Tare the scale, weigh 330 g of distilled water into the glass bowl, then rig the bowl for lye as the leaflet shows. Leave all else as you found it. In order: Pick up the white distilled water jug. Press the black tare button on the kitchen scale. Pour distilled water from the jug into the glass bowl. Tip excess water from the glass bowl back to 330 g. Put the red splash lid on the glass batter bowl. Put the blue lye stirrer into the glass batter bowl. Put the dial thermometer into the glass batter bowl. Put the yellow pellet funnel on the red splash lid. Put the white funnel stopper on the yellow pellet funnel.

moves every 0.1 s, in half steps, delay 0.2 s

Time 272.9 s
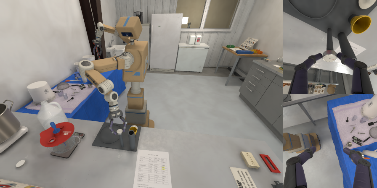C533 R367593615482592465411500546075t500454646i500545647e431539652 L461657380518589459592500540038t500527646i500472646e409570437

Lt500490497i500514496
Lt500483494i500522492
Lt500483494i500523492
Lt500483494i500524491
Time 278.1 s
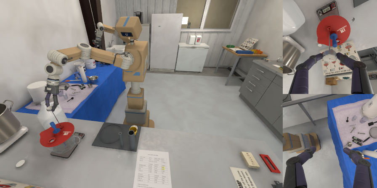C533 R367593615482592465411500546075t500454646i500545647e431539652 L359614391477589461586500448034t500525645i500475646e400549467

L503502505
L503506507
L503506507
L502508504
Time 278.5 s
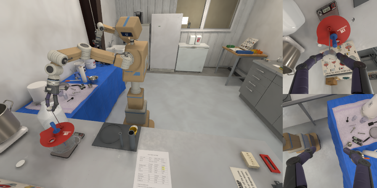C533 R367593615482592465411500546075t500454646i500545647e431539652 L359615391477589461586500448034t500525645i500475646e400549467

L504508503
L504508503
L504508503
L504506503
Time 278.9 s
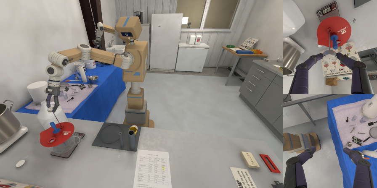C533 R367593615482592465411500546075t500454646i500545647e431539652 L359617392477589461586500448034t500525645i500475646e399551468

hold
L504498503
hold
hold
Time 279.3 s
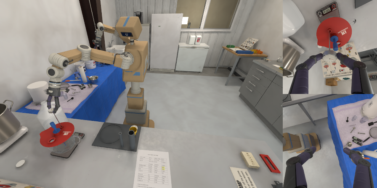C533 R367593615482592465411500546075t500454646i500545647e431539652 L359619392477589461586500448034t500525645i500475646e399552468

L503506501
L503518501
L504538503
L504554503
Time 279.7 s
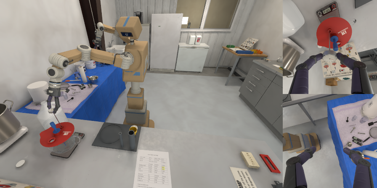C533 R367593615482592465411500546075t500454646i500545647e431539652 L359620392477589461586500448034t500525645i500475646e399552468

L504562503
L505564502
L505564502
L504562503
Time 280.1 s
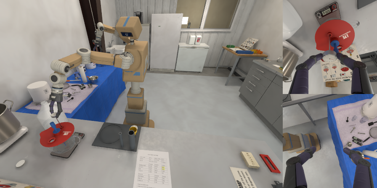C533 R367593615482592465411500546075t500454646i500545647e431539652 L359630392477589461586500448034t500525645i500475646e397559468

L503550501
L503538501
L502528504
L504522503
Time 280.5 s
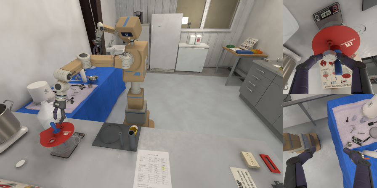C533 R367593615482592465411500546075t500454646i500545647e431539652 L359644391477589461586500448034t500525645i500475646e395567468

L504518503
L504516503
L504510503
L504506503
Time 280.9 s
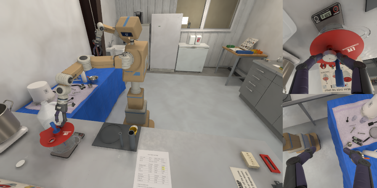C533 R367593615482592465411500546075t500454646i500545647e431539652 L359650392477589461586500448034t500525645i500475646e395570467

hold
hold
hold
Lt500492498i500513497
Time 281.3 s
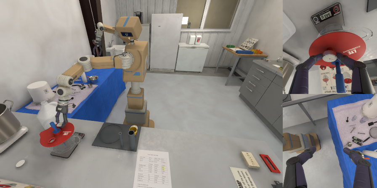C533 R367593615482592465411500546075t500454646i500545647e431539652 L359652392477589461586500448034t500525645i500475646e395572467

Lt500501500i500501500
Lt500502500i500498500
Lt500504500i500496500
Lt500509500i500491500
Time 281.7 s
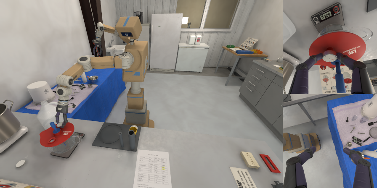C533 R367593615482592465411500546075t500454646i500545647e431539652 L359652392477589461586500448035t500526646i500474646e395572467

Lt500509500i500491500
Lt500506500i500494500
hold
hold
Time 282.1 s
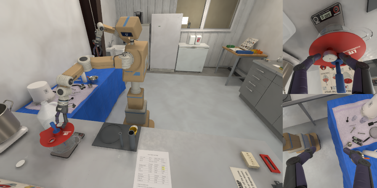C533 R367593615482592465411500546075t500454646i500545647e431539652 L359652392477589461586500448051t500534646i500467646e395572467

hold
L504490503t500512500i500488500
L504484503t500515500i500485500
L504474505i500487500
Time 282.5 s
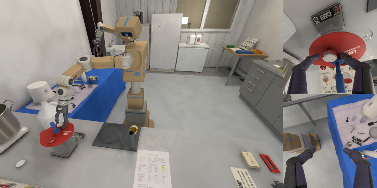C533 R367593615482592465411500546075t500454646i500545647e431539652 L359652392477589461586500448056t500536646i500464646e395572467

L504464505
L508450507
L520444508502496499500
L553452508507486497500
